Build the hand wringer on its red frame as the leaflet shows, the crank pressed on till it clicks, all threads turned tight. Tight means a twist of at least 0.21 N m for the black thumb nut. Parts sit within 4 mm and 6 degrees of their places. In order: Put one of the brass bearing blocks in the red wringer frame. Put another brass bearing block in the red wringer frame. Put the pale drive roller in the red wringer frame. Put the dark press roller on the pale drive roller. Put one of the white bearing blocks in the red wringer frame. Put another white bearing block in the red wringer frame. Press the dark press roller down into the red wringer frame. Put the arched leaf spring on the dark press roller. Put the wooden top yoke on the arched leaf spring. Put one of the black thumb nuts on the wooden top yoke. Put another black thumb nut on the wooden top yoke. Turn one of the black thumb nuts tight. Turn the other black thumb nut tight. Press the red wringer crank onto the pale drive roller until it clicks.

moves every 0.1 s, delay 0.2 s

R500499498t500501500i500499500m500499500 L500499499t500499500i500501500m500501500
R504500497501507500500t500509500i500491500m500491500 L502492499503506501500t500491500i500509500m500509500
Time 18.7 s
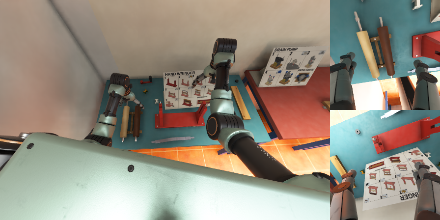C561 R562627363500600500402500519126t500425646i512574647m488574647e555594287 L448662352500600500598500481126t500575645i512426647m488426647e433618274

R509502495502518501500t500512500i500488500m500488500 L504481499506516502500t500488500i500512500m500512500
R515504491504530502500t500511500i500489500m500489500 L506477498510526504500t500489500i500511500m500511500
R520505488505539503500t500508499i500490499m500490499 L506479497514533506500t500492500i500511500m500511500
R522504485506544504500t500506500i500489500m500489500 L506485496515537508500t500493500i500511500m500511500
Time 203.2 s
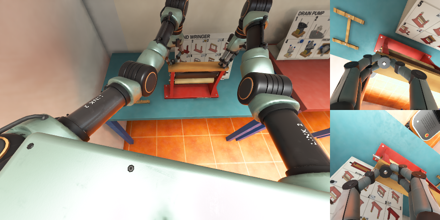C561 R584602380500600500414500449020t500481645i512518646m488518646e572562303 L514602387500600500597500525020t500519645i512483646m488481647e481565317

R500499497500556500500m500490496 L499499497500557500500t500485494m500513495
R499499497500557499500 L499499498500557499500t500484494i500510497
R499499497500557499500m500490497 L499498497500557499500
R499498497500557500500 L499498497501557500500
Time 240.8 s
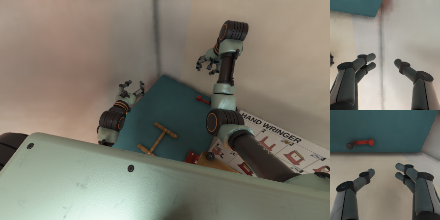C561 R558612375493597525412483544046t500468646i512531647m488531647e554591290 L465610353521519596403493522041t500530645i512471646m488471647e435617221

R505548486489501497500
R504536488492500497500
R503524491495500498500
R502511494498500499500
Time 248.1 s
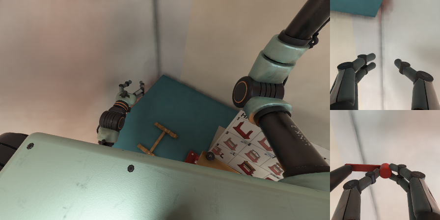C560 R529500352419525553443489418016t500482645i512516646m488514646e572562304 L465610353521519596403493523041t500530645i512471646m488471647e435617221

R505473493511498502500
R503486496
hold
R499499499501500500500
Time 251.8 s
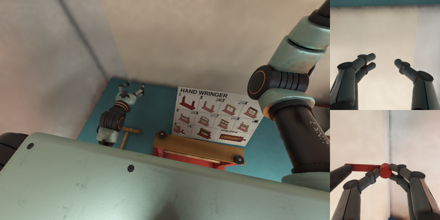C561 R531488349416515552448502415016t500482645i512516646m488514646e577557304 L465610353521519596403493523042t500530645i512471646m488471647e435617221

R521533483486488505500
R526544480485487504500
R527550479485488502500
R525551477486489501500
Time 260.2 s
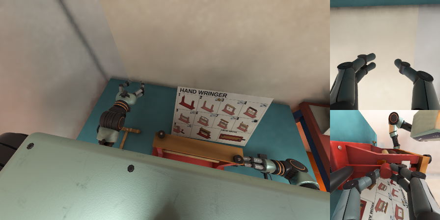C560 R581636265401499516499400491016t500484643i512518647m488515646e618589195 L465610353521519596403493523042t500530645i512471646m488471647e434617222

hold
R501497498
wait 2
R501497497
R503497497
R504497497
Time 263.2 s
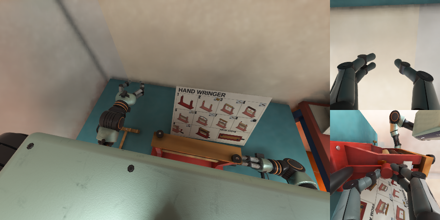C560 R577637266401500517499400492015t500485642i512519647m488516647e616589195 L464610353521519596403493522042t500530645i512471646m488471647e431617222

R485495500
R489495499
R493495499
R498496498
R501496497
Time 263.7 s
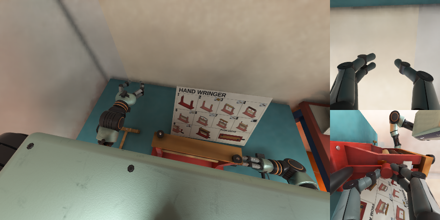C560 R579637266401500517498400492015t500485643i512519647m488516647e617589195 L464610353521519596403493523042t500530645i512471646m488471647e432617222

R503496497
R504497497501499502500
R504497497
R503497497
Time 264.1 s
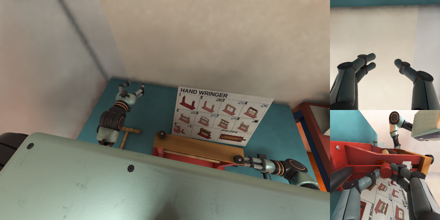C560 R581636265401500516499400492015t500484643i512518647m488515647e619589195 L465610353521519596403493523042t500530645i512471646m488471647e435617222

hold
hold
R502497497
hold
hold
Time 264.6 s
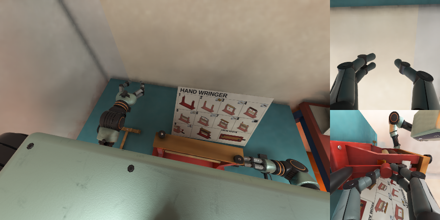C560 R581636265401500516499400491015t500484643i512518647m488515647e619589195 L465610353521519596403493522042t500530645i512471646m488471647e435617222

Rt500518492i500484494m500485494
R503497497t500501500i500499500m500499500
Rt500499500i500502500m500501500
R504498497t500498500i500503500m500503500
R512499496t500499499i500504500m500504500
R523499495t500494500i500509500m500511500
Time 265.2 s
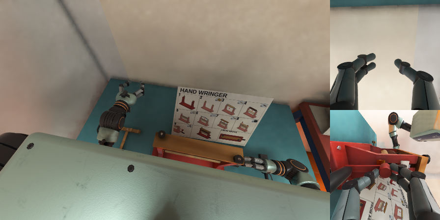C560 R582636265401499516500400491021t500480645i512519647m488516647e619589195 L465610353521519596403493523042t500530645i512471646m488471647e435617222

R533499494t500486500i500511499m500514499
R540499493t500490501m500511499
R540499493
R534500494i500502500m500502500
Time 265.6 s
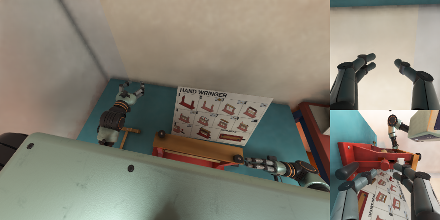C560 R594636263401498516500400491040t500471645i512528647m488527647e621588198 L465610353521519596403493523042t500530645i512471646m488471647e435617222

R526500495
R518499497
R508499498
hold
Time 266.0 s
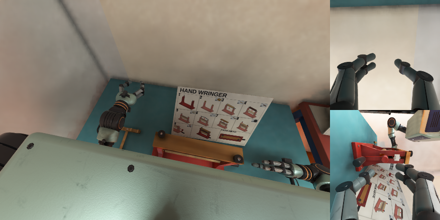C560 R608636260401498516500400491046t500468645i512532647m488531646e623589205 L465610353521519596403493523042t500530645i512471646m488471647e434617222

hold
hold
hold
hold
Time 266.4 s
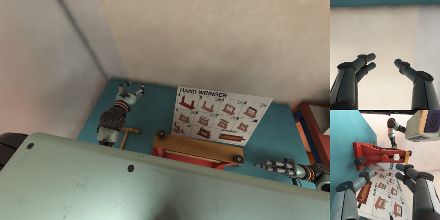C560 R609636260401498516500400491046t500468645i512532647m488531646e623589205 L465610353521519596403493523042t500530645i512471646m488471647e434617222

hold
hold
hold
hold
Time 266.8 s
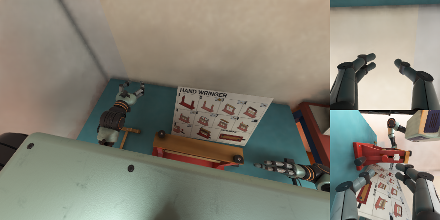C560 R609636260401498516500400491046t500468645i512532647m488531646e623590205 L465610353521519596403493522042t500530645i512471646m488471647e434617222

done
